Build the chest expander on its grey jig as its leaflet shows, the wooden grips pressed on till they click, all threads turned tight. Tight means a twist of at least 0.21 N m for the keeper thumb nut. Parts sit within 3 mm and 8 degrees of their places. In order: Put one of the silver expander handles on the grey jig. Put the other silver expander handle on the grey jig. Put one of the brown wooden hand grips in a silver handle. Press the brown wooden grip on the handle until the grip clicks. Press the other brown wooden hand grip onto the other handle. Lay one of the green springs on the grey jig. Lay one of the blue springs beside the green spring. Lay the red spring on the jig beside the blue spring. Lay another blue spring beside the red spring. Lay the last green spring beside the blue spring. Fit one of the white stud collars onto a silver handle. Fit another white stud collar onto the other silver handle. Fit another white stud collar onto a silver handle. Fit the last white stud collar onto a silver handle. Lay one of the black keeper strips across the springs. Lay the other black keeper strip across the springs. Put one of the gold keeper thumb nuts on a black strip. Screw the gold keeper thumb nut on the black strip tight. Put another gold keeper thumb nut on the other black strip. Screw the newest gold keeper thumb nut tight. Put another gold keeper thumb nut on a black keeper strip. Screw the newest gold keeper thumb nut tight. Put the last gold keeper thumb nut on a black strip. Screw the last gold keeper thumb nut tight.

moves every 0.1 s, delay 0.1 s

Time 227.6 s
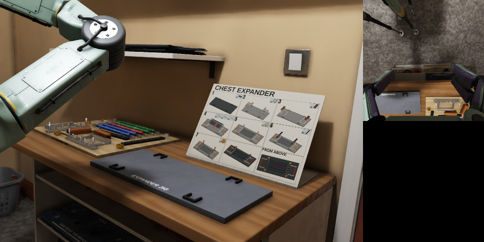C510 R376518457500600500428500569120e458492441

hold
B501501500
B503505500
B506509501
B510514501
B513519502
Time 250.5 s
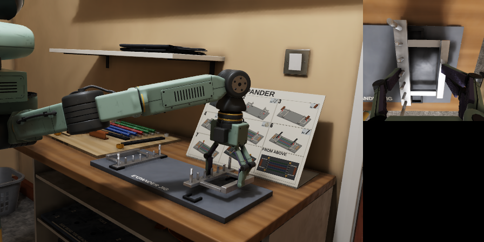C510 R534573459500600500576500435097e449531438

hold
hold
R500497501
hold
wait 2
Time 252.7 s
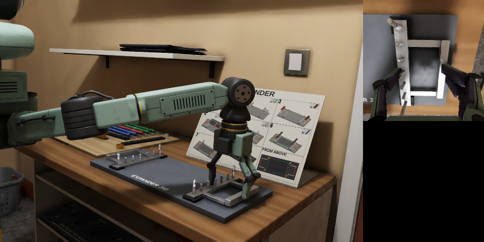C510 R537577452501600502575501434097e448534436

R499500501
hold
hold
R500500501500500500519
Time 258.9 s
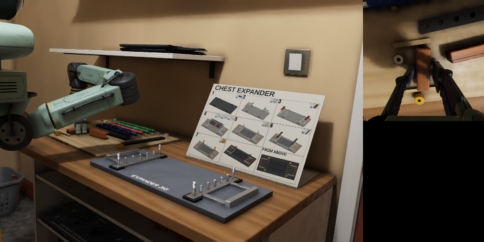C510 R394577599500600500562500422042e454526532

hold
hold
hold
R501494499
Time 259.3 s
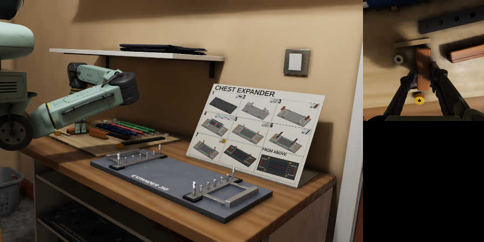C510 R394577599500600500562500422030e454526532

R502484498
R505476493500499500500
R512473484500498500500
R520476473500497500500
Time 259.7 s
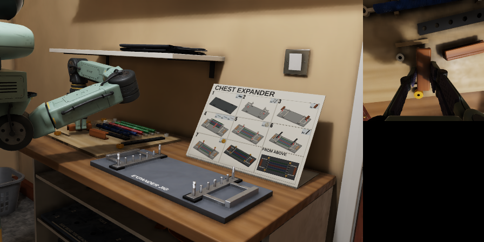C510 R395571598500600500563500422029e454523530

R526481464e515501461
R530487459499498500500e516506456
R532492457499497500500e515510453
R533496454499497500500
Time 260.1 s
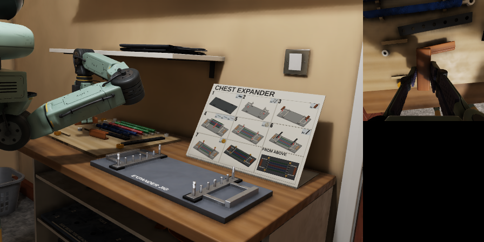C510 R406563584500600501565501424029e460523514

R532499455499497500500e507506445
R533501456499497500500e501501440
R533503456499497500500e495498437
R532505455499497500500e490498437
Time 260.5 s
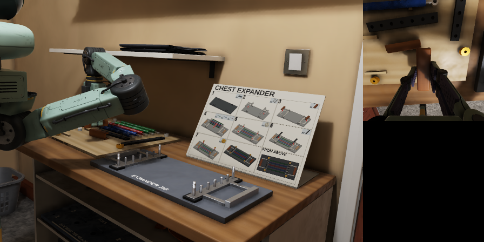C510 R421562565500600501569501427029e465526489

R532505456499497500500e484497438
R533505455e482503440
R533506454499498499500e477502443
R531506458499497499500e477504450
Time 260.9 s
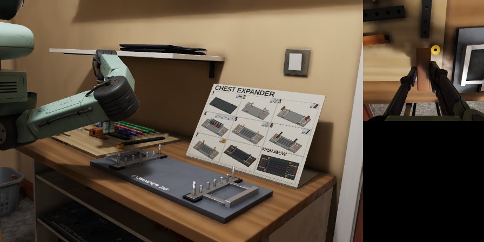C510 R436564546500600500571501430029e460526462

R528505461499497500500e474500456
R522504470500498500500e479501468
R515504479500498499500
R508503490
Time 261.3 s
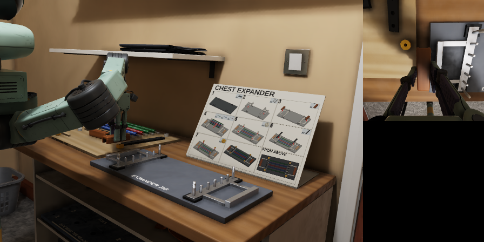C510 R449566530500600500574501433029e450528442

R503501497
hold
R500500500
hold
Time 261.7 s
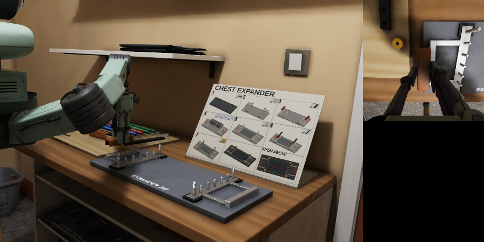C510 R451567527501600500575500434029e449529440

hold
R507504494e493496494
R514507489e486492487
R512508490e489496489
R507508494500499500500
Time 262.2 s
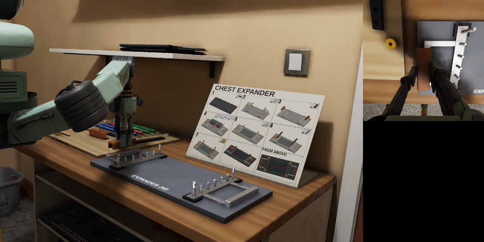C510 R455569524500600500575500434029e447527437

R503509498
R501508499
R500505499
R501502499
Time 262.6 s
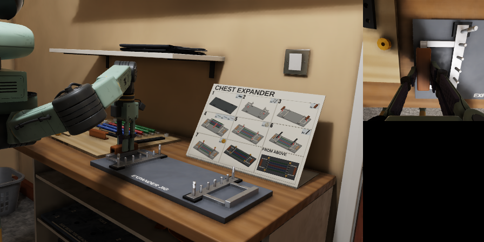C510 R456572523500600500576500434029e446529435

R500502500
R498502501
R499503501
R500505500
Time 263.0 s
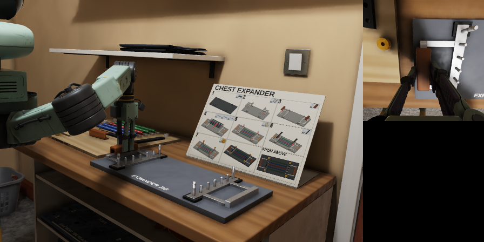C510 R456573523500600500575500434029e446529435

R500507500
R500509500
R500510500
R500511500
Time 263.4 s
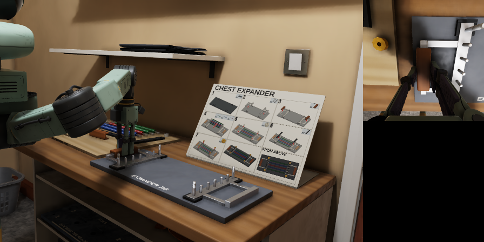C510 R456576523500600500576500434030e446530435

R500512500
R500514500
hold
hold
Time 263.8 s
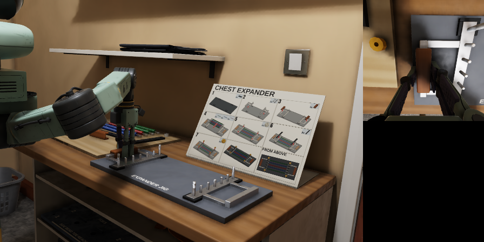C510 R456578523501600500576500434030e446531435

hold
R500503500
R500499500
R500496500
R500494500
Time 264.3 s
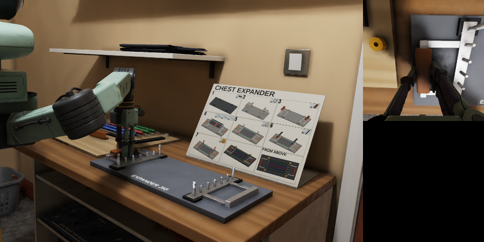C510 R456578523500600500576500434029e446531434

R500495500
R500498500
hold
hold
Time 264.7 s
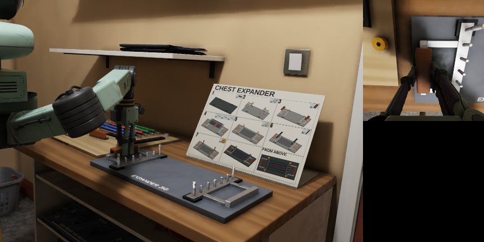C510 R456576523500600500576500434029e446530435

hold
hold
R500501500
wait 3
R500493499
R500488499
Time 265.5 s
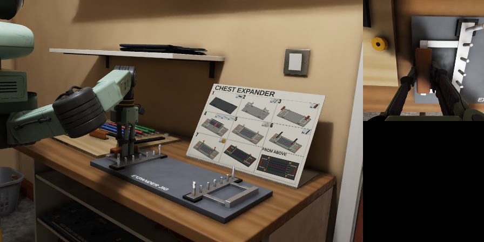C510 R456576523500600500576500434029e446531435

R500494500
R500503500
R501505500
R501502499
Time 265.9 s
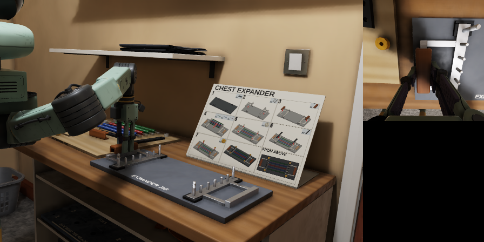C510 R456574523500600500576500435029e446530435

R500501500
R499502501
R499502501500500500500
R500503500
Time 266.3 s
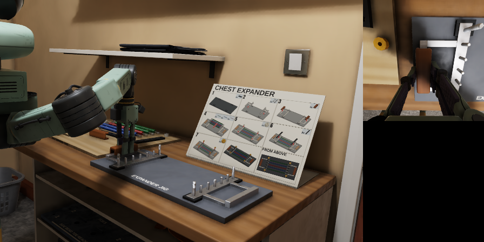C510 R456575523500600500575500434029e446530435

R501505499
R501507499500500500512
R500505500
R500502500
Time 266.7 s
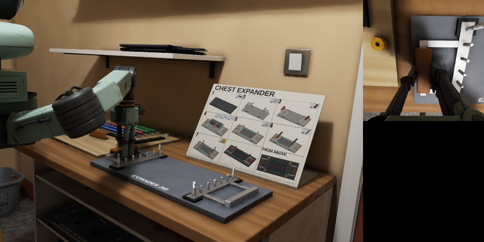C510 R456577523500600500575500434030e446531434

hold
hold
hold
R500498500
R500489500
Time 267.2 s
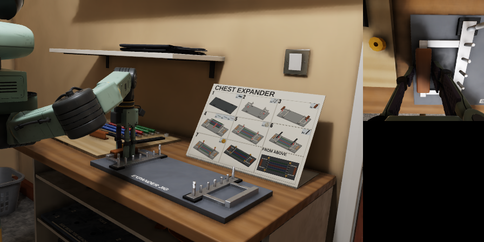C510 R456577523500600500575500434041e446531434

R500482500
R499483500
R500489500
R500495500
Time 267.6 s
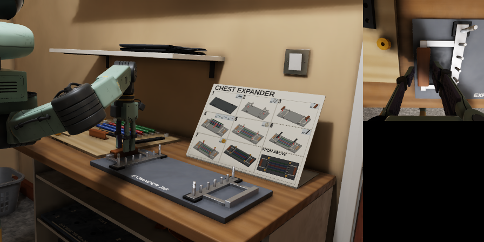C510 R456571523500600500575500434041e445528435

hold
hold
R500500500500500500472
hold
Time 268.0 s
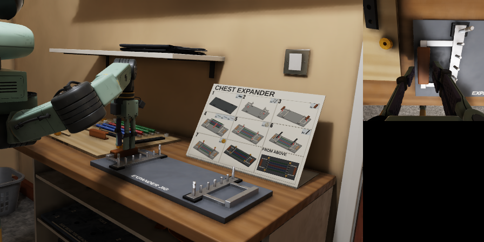C510 R456570523500600500575500434041e445528435

hold
hold
hold
hold
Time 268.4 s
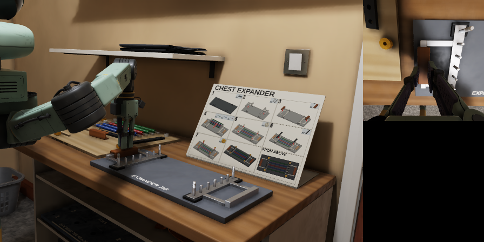C510 R456570523500600500575500434015e445528435

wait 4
R500501500
hold
R500503500
R500507500
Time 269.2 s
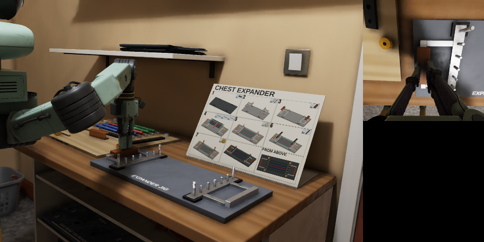C510 R456570523500600500575500434013e445528435

R500511500
R500514500
R500518500
R500519500
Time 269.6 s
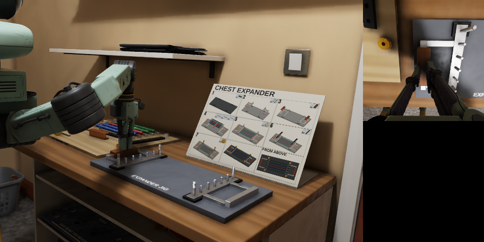C510 R456572523501600500575500434013e446528435

R500514500
R500505500
R500499500
R500496500
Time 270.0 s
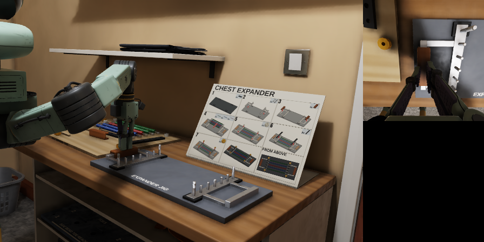C510 R456572523500600500575500434013e446528435

R500494500500500500528
hold
hold
hold
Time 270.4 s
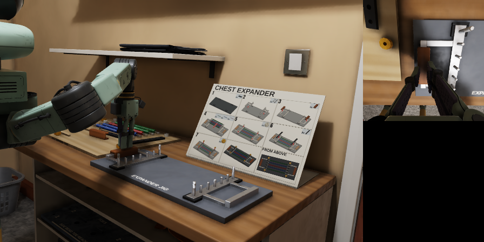C510 R456570523500600500575500434019e445528435

hold
hold
hold
hold
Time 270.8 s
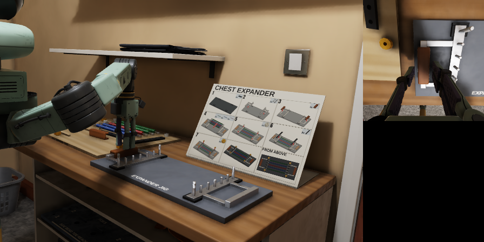C510 R456570523500600500575500434041e445528435

hold
R500501500
hold
R500501500
R500504500
R500510500
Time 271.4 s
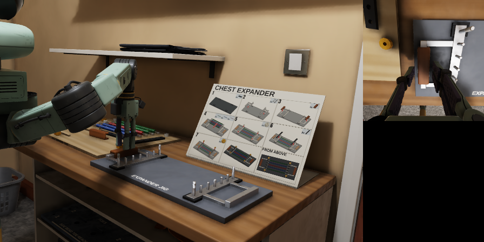C510 R456570523500600500575500434041e446528435

R500513500
R500512499
R500508499
R500504500
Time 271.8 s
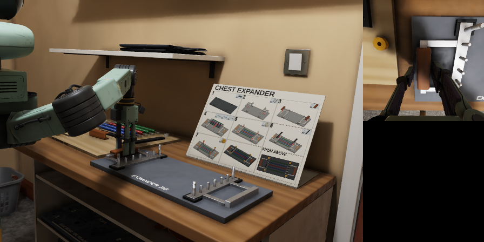C510 R456576523500600500575500434041e446530435

hold
hold
R500500500500500500477
hold
hold
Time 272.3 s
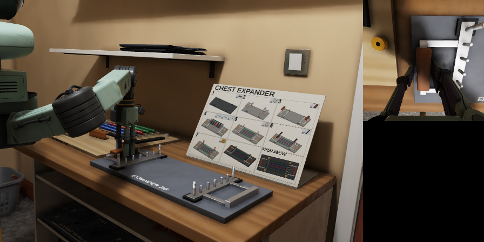C510 R456576523500600500575500434041e446530435

hold
hold
hold
hold
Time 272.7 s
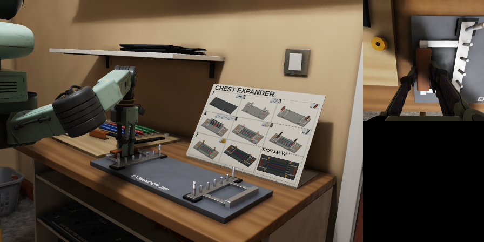C510 R456576523500600500575500434030e446530435

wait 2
R500499500
R500496500
R500495500
R500497500
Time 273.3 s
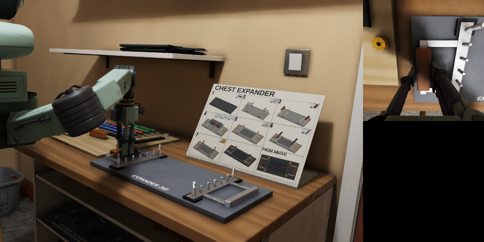C510 R456575523500600500575500434029e446530435

hold
hold
hold
R500493500
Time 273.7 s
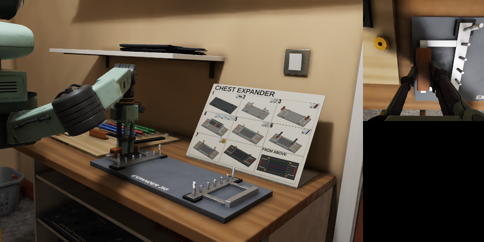C510 R456574523500600500575500434029e446529435

R500487500
R500493500
R500503500
R501506500
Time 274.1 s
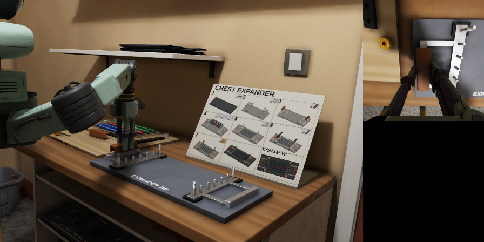C510 R456572523500600500575500434029e445528435

R501503499
R500501500
R499501501
R499502501
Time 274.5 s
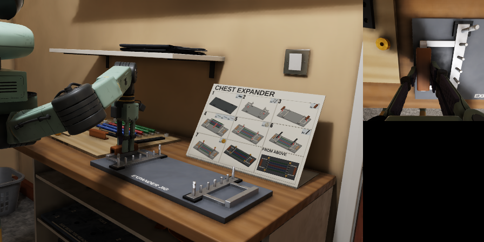C510 R456573523500600500575500434029e446529435

R500503500
R500505499
R500507499500500500512
R500505500
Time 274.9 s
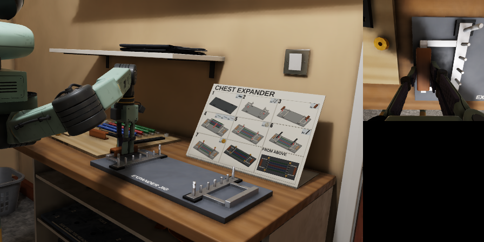C510 R456575523500600500575500434029e446529435

hold
hold
hold
hold
R500498500
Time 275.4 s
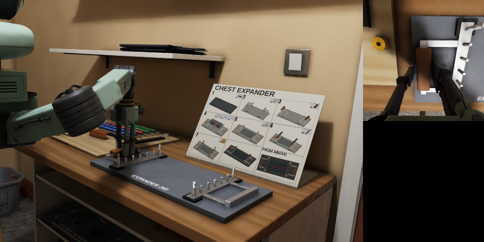C510 R456576523500600500575500434042e446530435

R500493500
R501488500
R501488500
R500490500
